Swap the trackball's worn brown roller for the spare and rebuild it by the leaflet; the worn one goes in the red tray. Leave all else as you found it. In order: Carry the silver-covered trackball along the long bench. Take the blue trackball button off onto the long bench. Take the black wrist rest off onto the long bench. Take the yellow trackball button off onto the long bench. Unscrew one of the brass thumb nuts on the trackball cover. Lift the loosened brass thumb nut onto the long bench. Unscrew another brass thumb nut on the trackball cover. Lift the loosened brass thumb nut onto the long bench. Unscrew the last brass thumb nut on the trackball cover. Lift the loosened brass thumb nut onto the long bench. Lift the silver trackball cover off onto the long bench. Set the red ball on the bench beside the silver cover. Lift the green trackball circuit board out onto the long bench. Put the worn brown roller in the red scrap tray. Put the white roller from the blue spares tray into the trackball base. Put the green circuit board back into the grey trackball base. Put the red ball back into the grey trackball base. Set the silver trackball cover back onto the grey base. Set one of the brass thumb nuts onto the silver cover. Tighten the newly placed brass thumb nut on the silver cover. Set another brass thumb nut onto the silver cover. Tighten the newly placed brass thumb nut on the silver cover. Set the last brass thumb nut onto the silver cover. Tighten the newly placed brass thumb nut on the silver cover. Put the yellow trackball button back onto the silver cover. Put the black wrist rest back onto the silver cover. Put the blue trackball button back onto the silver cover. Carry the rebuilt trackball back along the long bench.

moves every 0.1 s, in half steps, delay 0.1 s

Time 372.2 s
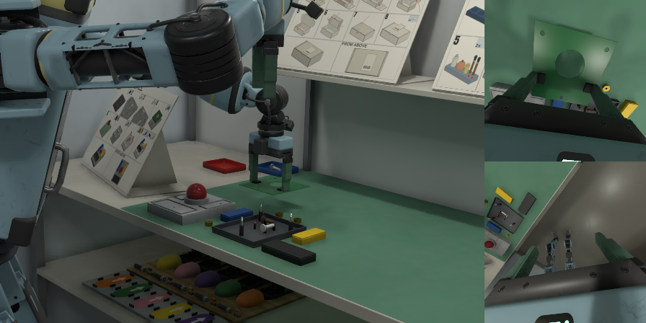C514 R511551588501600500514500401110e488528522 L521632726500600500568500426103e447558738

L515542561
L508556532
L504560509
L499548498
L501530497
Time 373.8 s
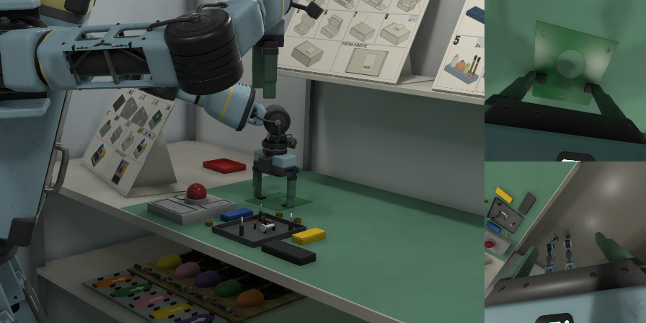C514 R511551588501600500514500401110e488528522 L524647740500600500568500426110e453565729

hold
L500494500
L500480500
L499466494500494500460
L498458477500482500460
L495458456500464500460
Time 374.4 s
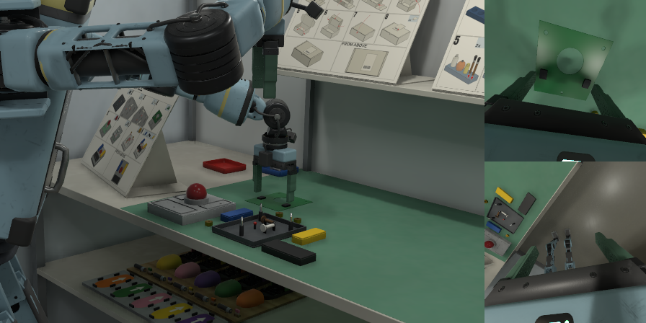C514 R511551588501600500514500401110e488528522 L524642739500600500570500429100e451563731

L493468433500444500460
L492480416498430501460
L492482405497424499460
L491480403499420498469e496524491
L491480403500418500500e501532482
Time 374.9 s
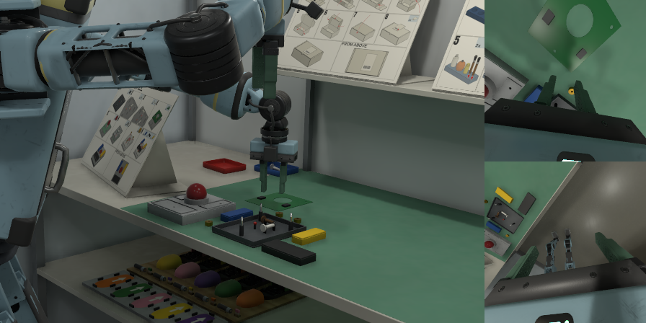C514 R511551588501600500514500401110e488528522 L522633716501600500599499487021e448562734

L490482401500416500500
L491482399500416500500
L493480402499418498500
L492492420497432499500
L492506440498450501500
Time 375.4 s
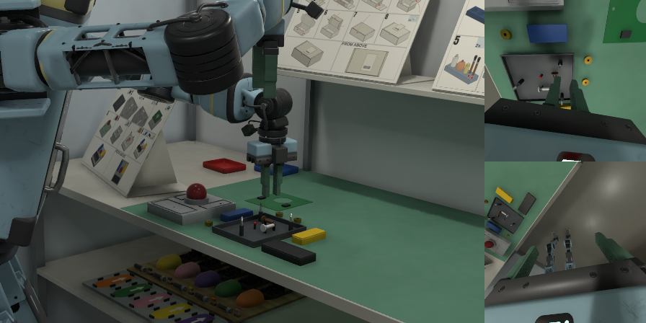C514 R511551588501600500514500401110e488528522 L520629692501600500585499553019e451567729

L496518467500472500500
L499524487500488500500
L501520497
L502510499
L500504500
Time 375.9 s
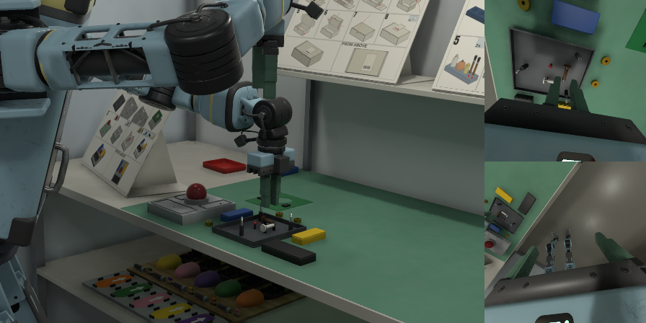C514 R511551588501600500514500401110e488528522 L519633685500600500574500568019e453570725

hold
hold
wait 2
L500514500
L500526500
L500536500
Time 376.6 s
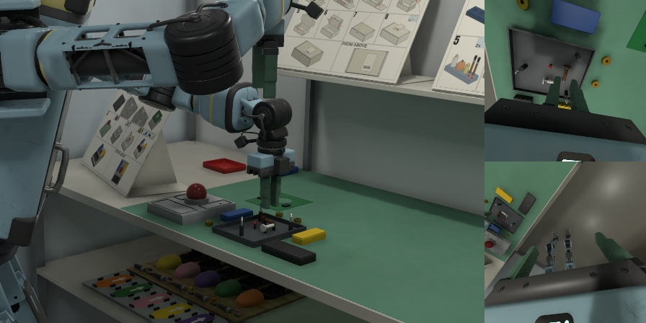C514 R511551588501600500514500401110e488528522 L519635685500600500574500568019e453571724

L500536500
L499532498
L499524498500500500481
L500514500
hold
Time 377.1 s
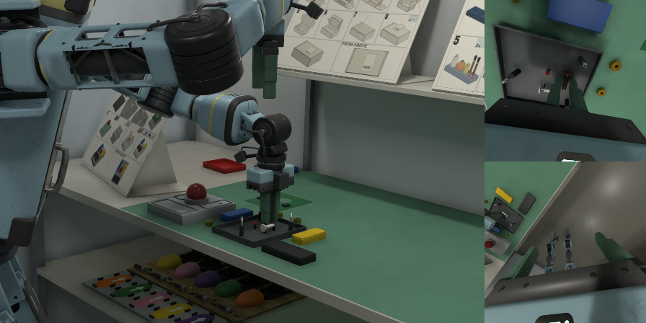C514 R511551588501600500514500401110e488528522 L519643685500600500574500568007e453574722

hold
L500500500
L500484500
L500460500
L500432500
